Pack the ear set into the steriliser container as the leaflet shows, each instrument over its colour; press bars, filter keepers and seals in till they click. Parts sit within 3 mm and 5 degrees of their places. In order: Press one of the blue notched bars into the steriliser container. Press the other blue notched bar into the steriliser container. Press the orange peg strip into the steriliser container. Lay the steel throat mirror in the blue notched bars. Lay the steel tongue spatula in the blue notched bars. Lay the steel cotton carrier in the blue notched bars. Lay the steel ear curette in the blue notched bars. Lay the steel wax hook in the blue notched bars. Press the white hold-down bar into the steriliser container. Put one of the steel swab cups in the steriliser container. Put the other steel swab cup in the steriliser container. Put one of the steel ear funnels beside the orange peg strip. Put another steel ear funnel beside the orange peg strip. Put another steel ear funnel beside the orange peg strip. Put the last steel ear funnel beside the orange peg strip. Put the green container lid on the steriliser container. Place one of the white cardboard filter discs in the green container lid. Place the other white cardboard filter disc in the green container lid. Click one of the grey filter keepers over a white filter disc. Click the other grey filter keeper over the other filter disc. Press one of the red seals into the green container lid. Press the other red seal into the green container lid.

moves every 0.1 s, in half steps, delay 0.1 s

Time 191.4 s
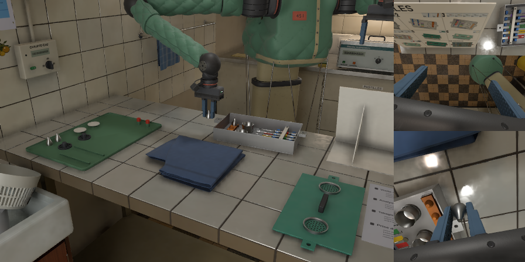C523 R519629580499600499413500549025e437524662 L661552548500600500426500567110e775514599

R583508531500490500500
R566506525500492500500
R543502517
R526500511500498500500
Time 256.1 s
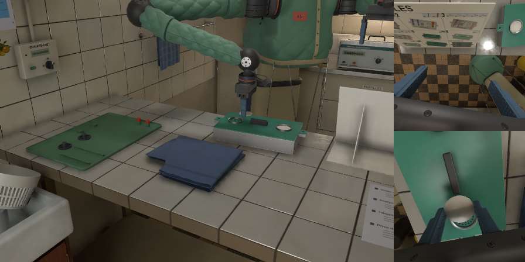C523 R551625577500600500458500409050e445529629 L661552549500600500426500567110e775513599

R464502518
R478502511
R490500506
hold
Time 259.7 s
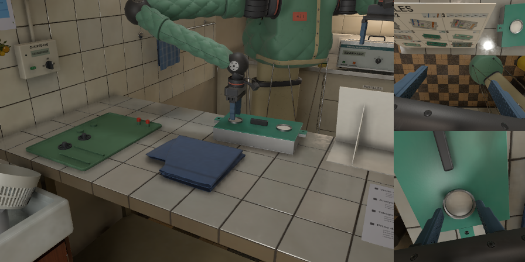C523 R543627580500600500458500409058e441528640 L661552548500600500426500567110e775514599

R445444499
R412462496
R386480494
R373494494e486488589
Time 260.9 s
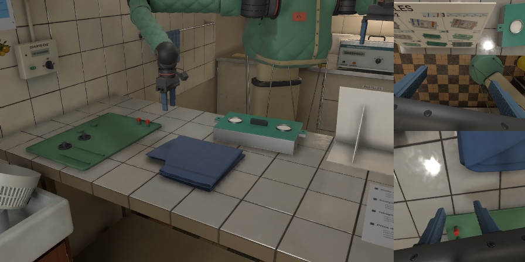C523 R472617575501600500458500409050e436520688 L661552548500600500426500567110e775514600

R373508494e500502496
R374508492e499500488
R371512493e498500481
R373516494e498508474
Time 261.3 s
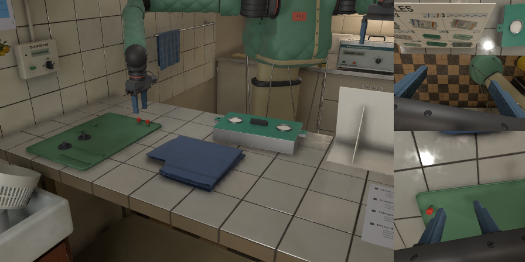C523 R443620572501600500458500409050e436520692 L661552548500600500426500567110e775514600

R373518494e497510462
R373520494e497510458
R374524492e496510446
R377524491e496510437
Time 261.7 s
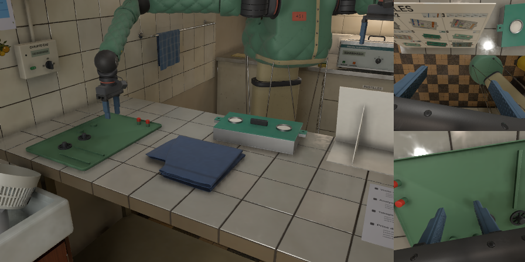C523 R416625571501600500458501409050e436521688 L661552548500600500426500567110e776514600

R387522492e502512434
R404522494e500510435
R432528497e501508436
R456530498e503510441
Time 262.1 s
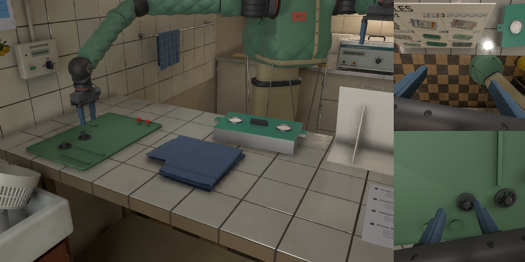C523 R392631569501600500458500409050e435523678 L661552548500600500426500567110e776514600

R482524500e502510456
R495514502
R503506504
R504498502
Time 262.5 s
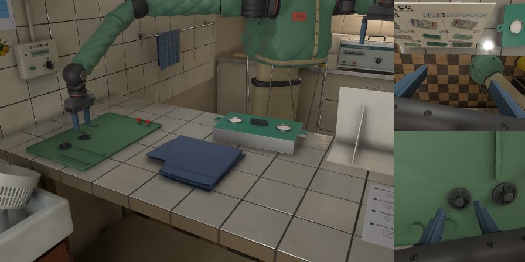C523 R388636568500600500458500409050e436524673 L661552548500600500426500567110e776514600

hold
hold
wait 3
R504494502
hold
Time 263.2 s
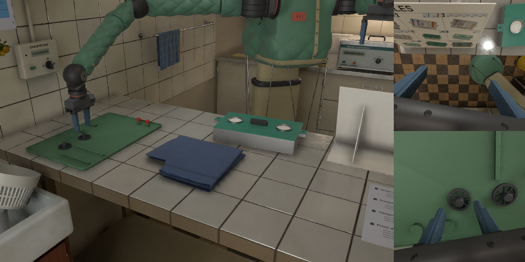C523 R388637568500600500458500409050e436524673 L661552548500600500426500567110e776514600

R503494504
hold
R503496504500500500479
R503506504
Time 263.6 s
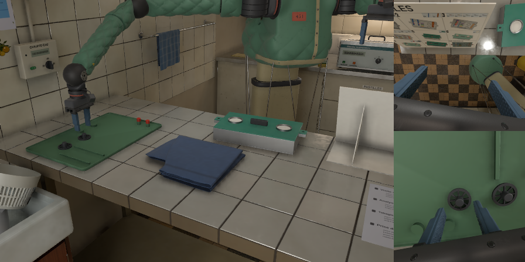C523 R388636568500600500458500409050e436524673 L661552548500600500426500567110e776514600

R501516503
R501524503
R503528504
R503524504
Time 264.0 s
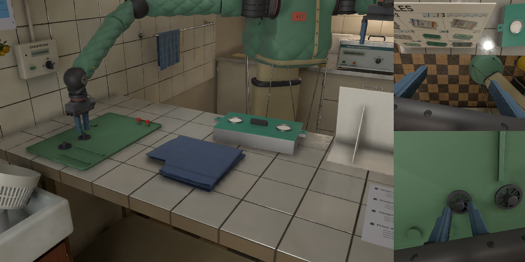C523 R388641568500600500458500409029e436524671 L661552548500600500426500567110e776514600

R503520504
R503510504
hold
hold
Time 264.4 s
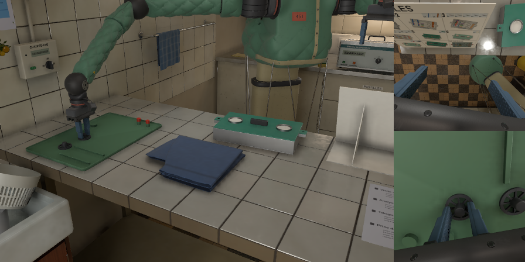C523 R388645568500600500458500409029e436525668 L661552548500600500426500567110e776514600

R501496503500500500471
hold
hold
hold
hold
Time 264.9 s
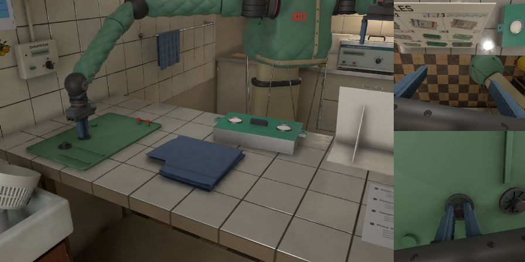C523 R388645568500600500458500409017e436525667 L661552548500600500426500567110e776514600

hold
R503484504
R503468504
R503444504
R505428503e500502518
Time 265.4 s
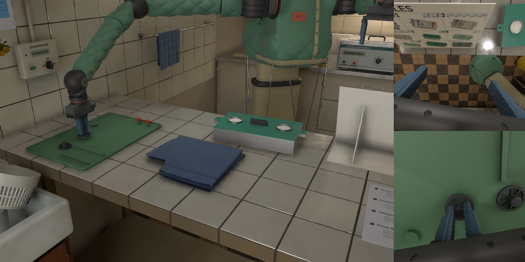C523 R388641569500600500458500409017e436524669 L661552548500600500426500567110e776514600

R508414502
R517412502500500500500
R538418501
R562428498e498496521
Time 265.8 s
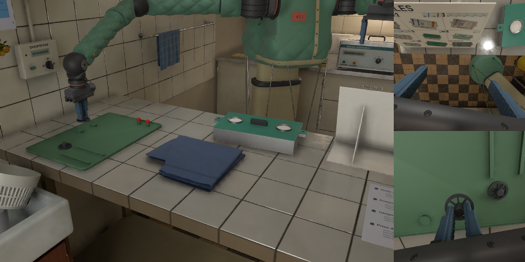C523 R391624568500600500458500409017e435523678 L661552548500600500426500567110e776514600

R591452497e500500518
R619472496e502500514
R630488497e502496505
R632494496e500498496
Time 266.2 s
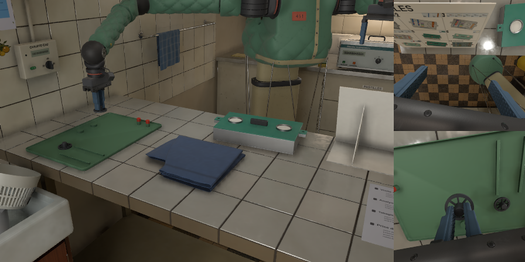C523 R411615567499600500458500409017e436522686 L661552548500600500426500567110e776514600

R636498498e499498488
R636498498e499500479
R634498497e498500472
R637498496e499504463
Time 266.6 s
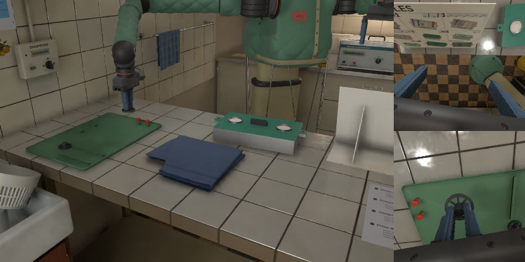C523 R440615566499600500458500409017e436521688 L661552548500600500426500567110e776514600

R637498496e498504461
R632498496e499506450
R635498495e499502445
R636500498e500506435
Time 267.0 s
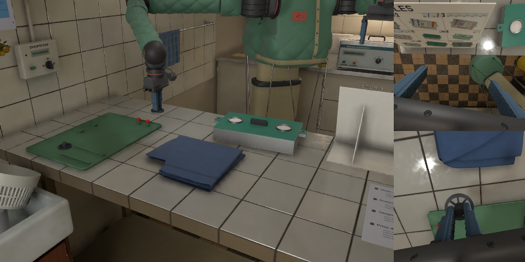C523 R469615565499600500458500409017e435521683 L661552548500600500426500567110e776514600

R632500498e502508427
R635500495e504510417
R634502497
R632504498
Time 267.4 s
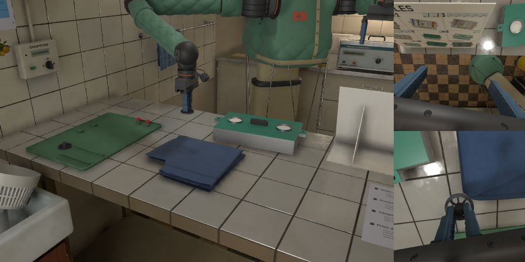C523 R497616563499600500458500409017e436522670 L661552548500600500426500567110e776514600

R634504497
R630504497
R630506497
R634508497
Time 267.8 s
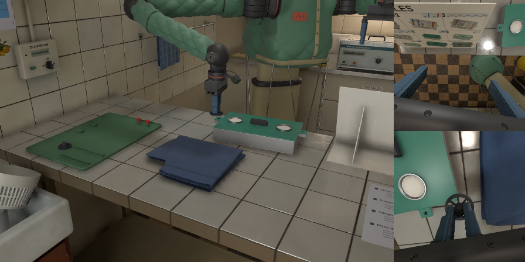C523 R526618562500600500458500409017e439525650 L661552548500600500426500567110e775514599

R632508496e544518370
R636508498e553516365
R630508497e563518368
R632510498e572524368
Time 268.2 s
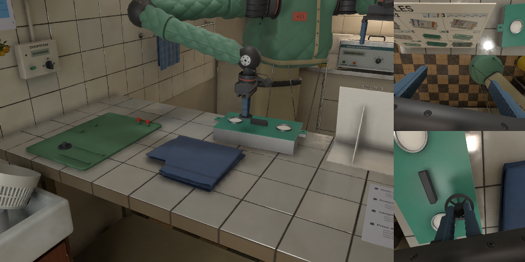C523 R555620561500600500458500409017e448528624 L661552548500600500426500567110e775513599

R623508497e572524382
R611508498e572520393
R592506500
R570504500
